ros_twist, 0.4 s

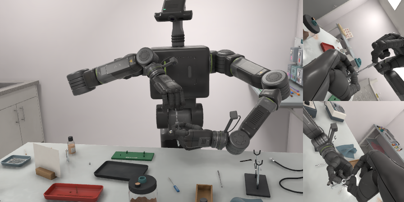R 448 -34 228, 6 13 -99, 82 56 12, 0, tips 17 36 106, 19 54 108, 6 44 67, -10 41 60, -21 40 55. L 436 -40 176, -65 -73 21, -75 67 2, 0, tips 19 -36 106, 19 -55 108, 7 -45 62, -11 -43 55, -23 -42 51. Base. Camera 1377 -72 502, -97 -5 -24, -4 100 -4

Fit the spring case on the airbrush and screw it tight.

right_twist: {linear: {x: 0.001, y: 0.000, z: -0.019}, angular: {x: 0.00, y: 0.00, z: 0.00}}
right_gripper: {position: 0.000}
right_thumb: {thumb_x: 0.000, thumb_y: 0.000, thumb_z: 0.000}
right_index: {index_x: 0.000, index_y: -0.003, index_z: 0.000}
right_middle: {middle_x: 0.000, middle_y: 0.003, middle_z: -0.006}
right_ring: {ring_x: 0.001, ring_y: 0.002, ring_z: -0.006}
right_little: {little_x: -0.001, little_y: 0.003, little_z: -0.005}
left_twist: {linear: {x: 0.000, y: 0.000, z: 0.000}, angular: {x: 0.00, y: 0.00, z: 0.00}}
left_gripper: {position: 0.000}
left_thumb: {thumb_x: 0.000, thumb_y: 0.000, thumb_z: 0.000}
left_index: {index_x: 0.000, index_y: 0.000, index_z: 0.000}
left_middle: {middle_x: 0.000, middle_y: 0.000, middle_z: 0.000}
left_ring: {ring_x: 0.000, ring_y: 0.000, ring_z: 0.000}
left_little: {little_x: 0.000, little_y: 0.000, little_z: 0.000}
cmd_vel: {linear: {x: 0.000, y: 0.000}, angular: {z: 0.000}}
